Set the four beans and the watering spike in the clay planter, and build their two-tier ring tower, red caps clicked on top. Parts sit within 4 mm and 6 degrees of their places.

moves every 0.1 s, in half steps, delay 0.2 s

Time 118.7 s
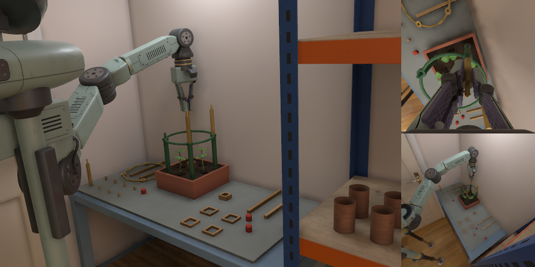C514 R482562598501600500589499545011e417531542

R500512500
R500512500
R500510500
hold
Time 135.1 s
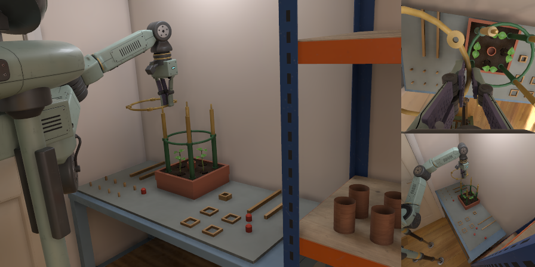C514 R468551589503600503582499442009e400526540

R577500442e549488492
R581514438498500504500
R580520439
R569520446498502501500
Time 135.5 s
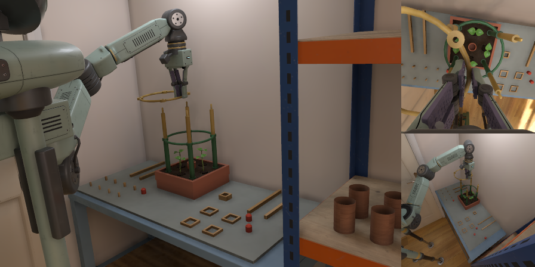C514 R484547577502600501582499443009e411524539

R557518456
R539512469498500501500
R526510481
R512504492
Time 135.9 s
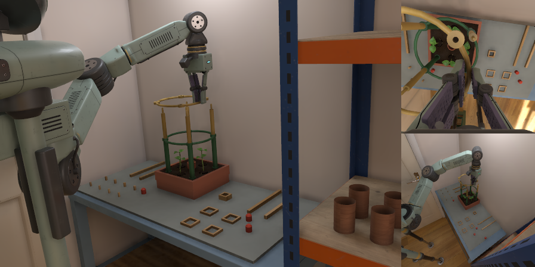C514 R497551567500600501581500442009e419525538

hold
hold
hold
R498502501499500498500
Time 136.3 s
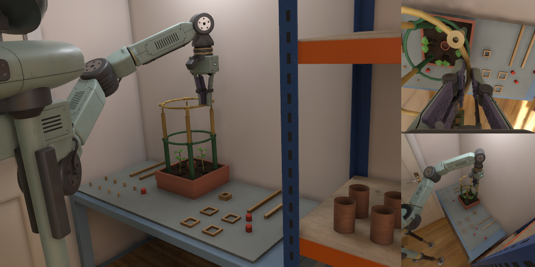C514 R500552565500600500582500442009e421525538

R498506501497502500500
R500508500
R502510499
R500512500
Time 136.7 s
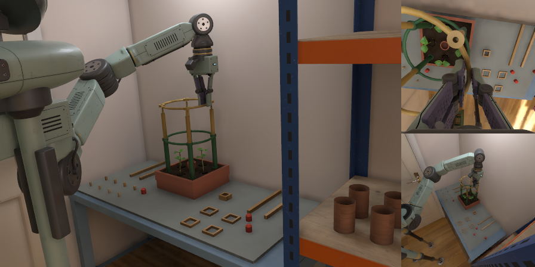C514 R499553565500600499581499441009e420526538

R498512501
R500512500
R500510500
R500512500
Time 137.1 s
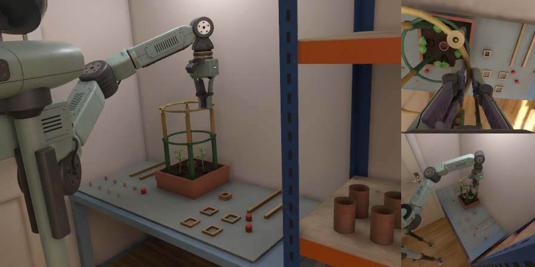C514 R500555565500600499581499441009e419527539

R500512500
R500512500
hold
hold
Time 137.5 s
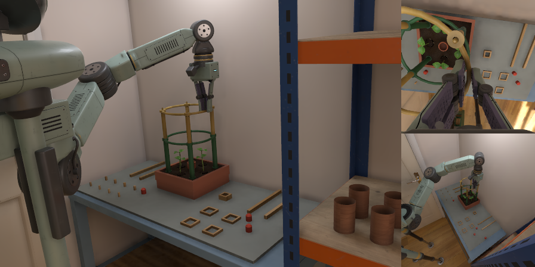C514 R500558565500600499581500441009e419527540

hold
R500500500500500500511
hold
hold
hold
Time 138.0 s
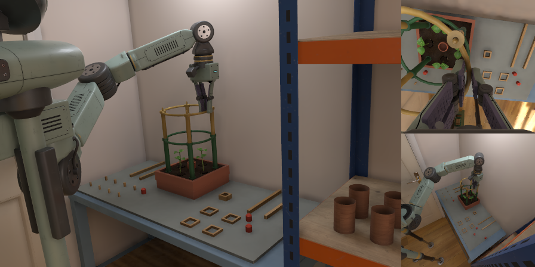C514 R500558565500600499581499441013e419528540

R500496500
R500486500
R494472500500500500511
R482462500
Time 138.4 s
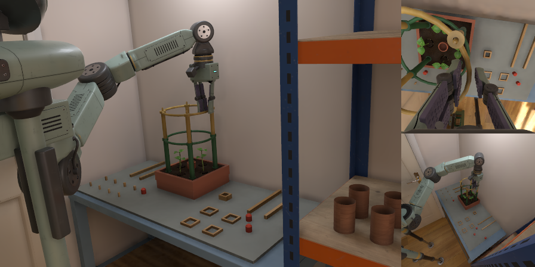C514 R499558565500600499581500441021e419527540

R463458500502500499500
R443458501503498497500
R422466501503498497500
R403480501503498497500
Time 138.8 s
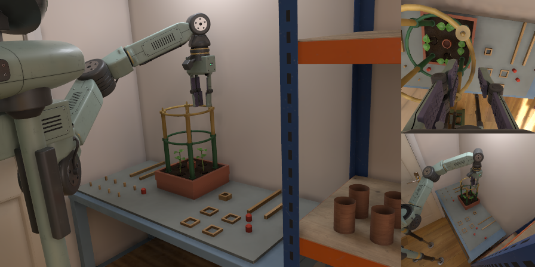C514 R494550565501600500581499442032e413523538

R391490502506498498500e383490490
R387496500506496498500
R394506499505496496500
R401522501503498497500
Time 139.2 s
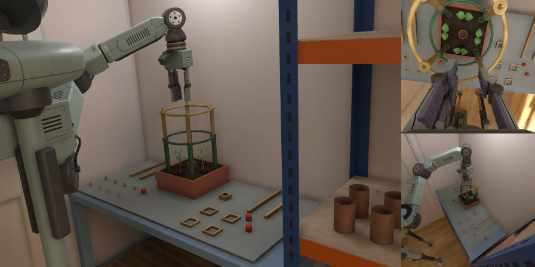C514 R474546566503600504582500443032e391521536

R418540502503498497500
R435562501
R448584500502498499500
R460598500e442548494
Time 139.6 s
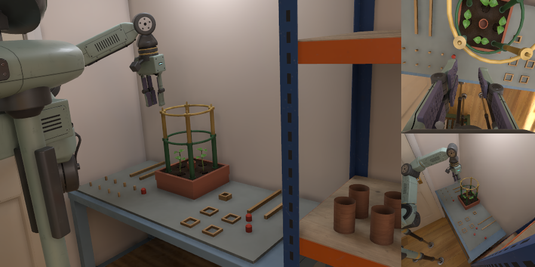C514 R454552565506600508583500445032e370528533

R467608502
R473608499500500500500
R476612500
R477608501502498499500
